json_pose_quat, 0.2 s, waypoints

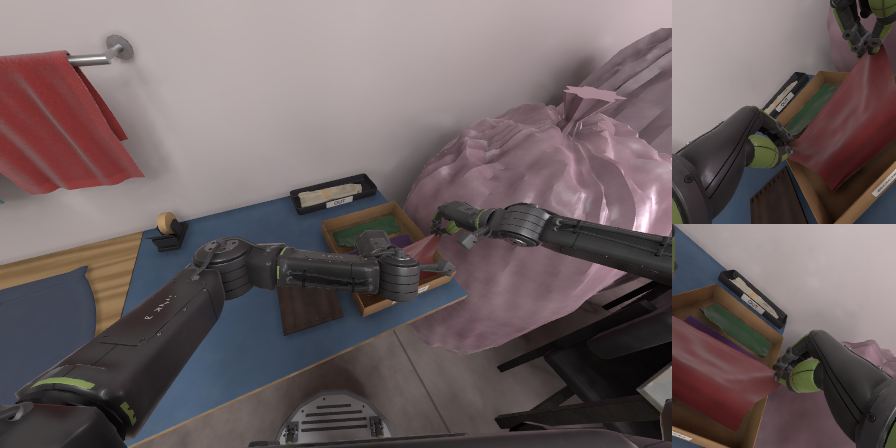R 513 -314 954, 25 5 -97, 91 33 25, 0, tips 16 41 125, 24 51 126, 5 47 125, -10 43 56, -22 41 51. L 440 -118 941, 26 5 -96, -97 -2 -26, 0, tips 17 -44 124, 25 -54 126, 6 -50 125, -10 -43 56, -22 -42 51. Base. Head -3 46. Camera 103 -7 1424, 69 -3 -72, -5 -100 0
{"right": {"position": [0.513, -0.314, 0.954], "rotation": [0.089, 0.571, 0.811, 0.094], "gripper": 0.000, "thumb": [0.016, 0.041, 0.125], "index": [0.024, 0.051, 0.126], "middle": [0.005, 0.047, 0.125], "ring": [-0.010, 0.043, 0.056], "little": [-0.022, 0.041, 0.051]}, "left": {"position": [0.440, -0.118, 0.941], "rotation": [0.111, -0.709, 0.693, -0.075], "gripper": 0.000, "thumb": [0.017, -0.044, 0.124], "index": [0.025, -0.054, 0.126], "middle": [0.006, -0.050, 0.125], "ring": [-0.010, -0.043, 0.056], "little": [-0.022, -0.042, 0.051]}, "base": [0.000, 0.000, 0.000], "head": [-0.050, 0.804]}

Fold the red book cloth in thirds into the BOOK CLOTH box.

{"right": {"position": [0.501, -0.318, 0.961], "rotation": [0.088, 0.571, 0.811, 0.094], "gripper": 0.001, "thumb": [0.016, 0.055, 0.120], "index": [0.022, 0.043, 0.123], "middle": [0.005, 0.041, 0.122], "ring": [-0.011, 0.043, 0.056], "little": [-0.021, 0.041, 0.051]}, "left": {"position": [0.429, -0.122, 0.948], "rotation": [0.114, -0.709, 0.692, -0.077], "thumb": [0.016, -0.055, 0.119], "index": [0.022, -0.045, 0.123], "middle": [0.006, -0.045, 0.122], "little": [-0.021, -0.041, 0.052]}, "head": [-0.052, 0.804]}
